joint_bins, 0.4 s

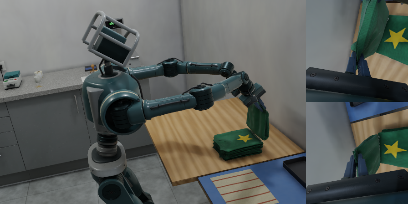R joints 97 13 -103 55 -100 57 136, 712 -91 243, 56 6 -83, -83 -1 -56, 7. L joints 91 4 -89 47 67 -65 -43, 712 36 243, 56 -4 -83, -83 0 -56, 7. Torso joints 451. Base. Camera -27 -1456 970, 15 91 -39, 97 -20 -11

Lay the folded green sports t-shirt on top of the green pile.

127 134 124 141 120 125 141 10 126 134 123 142 124 132 139 10 129 128 128 128
